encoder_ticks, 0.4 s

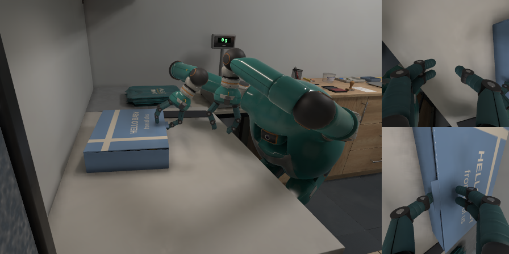R joints 128 86 -67 132 75 -102 99, 525 -261 854, 53 -27 -81, 72 -37 59, 36, tips 0 -27 146, 12 26 147, -12 26 147. L joints 144 43 -64 103 -71 103 47, 425 -24 901, 8 -2 -100, 65 -76 7, 35, tips 0 27 145, 12 -26 146, -12 -26 146. Torso joints 225. Base. Camera 995 537 1243, -56 -73 -40, -80 59 4
3508,3025,1284,3552,2906,891,3178,36,0,-27,146,12,26,147,-12,26,147,3685,2539,1316,3225,1245,3215,2580,35,0,27,145,12,-26,146,-12,-26,146,225,0,0,2048

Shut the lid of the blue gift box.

3499,3025,1281,3557,2898,896,3184,36,0,-26,145,12,26,147,-12,26,147,3685,2539,1316,3225,1245,3215,2580,35,0,28,145,12,-26,146,-12,-26,146,225,0,0,2048
